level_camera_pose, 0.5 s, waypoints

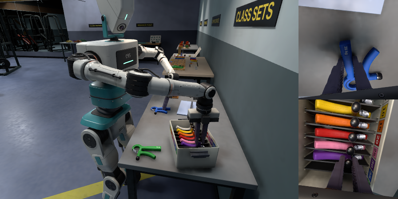R 238 507 652, 0 100 0, 100 0 2, 17. L 110 589 1170, -25 97 2, -7 0 -100, 21. Base. Camera 606, 0 40 92, 100 1 0
R559627413500600500600500502017 L527647543475597502493500400021 B500500500

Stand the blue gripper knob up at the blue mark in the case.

R559628413501600500600499502034 L527647543475597502493500400000
